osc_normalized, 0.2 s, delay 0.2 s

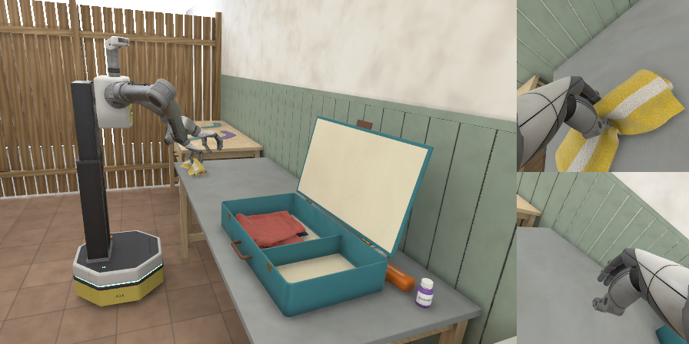R 575 -284 211, 36 5 -93, 93 11 36, 34, tips 14 26 134, 25 76 135, 7 76 135, -11 76 132. L 512 10 36, -2 -5 -100, -100 9 2, 9, tips 17 -40 133, 24 -65 136, 7 -66 136, -11 -62 132. Base. Camera 185 -2140 685, 32 90 -30, 95 -32 5

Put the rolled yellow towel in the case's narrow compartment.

[0.000, 0.000, 0.000, 0.000, 0.000, 0.000, 0.34, 0.000, 0.000, 0.000, 0.000, 0.000, 0.000, 0.000, 0.000, 0.000, 0.000, 0.000, 0.000, 0.015, 0.001, 0.150, 0.000, 0.001, -0.043, 1.00, -0.001, 0.013, 0.005, 0.003, -0.007, 0.004, 0.002, -0.008, 0.004, 0.000, 0.000, 0.000, 0.000, 0.000, 0.000]
